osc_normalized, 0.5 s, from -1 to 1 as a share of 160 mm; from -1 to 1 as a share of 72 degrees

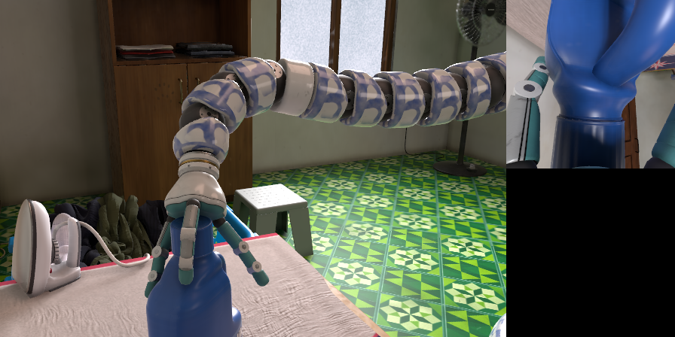R 1030 -15 224, 29 63 -72, -67 67 32, 120, tips 0 -63 154, 98 56 127, -26 12 146. Camera 1183 558 557, -37 -88 -29, -92 39 0

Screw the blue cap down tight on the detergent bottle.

[0.000, 0.001, 0.000, 0.000, 0.000, 0.000, -1.00, 0.000, -0.392, -0.176, -0.010, -0.007, 0.004, -0.426, 0.293, -0.101]
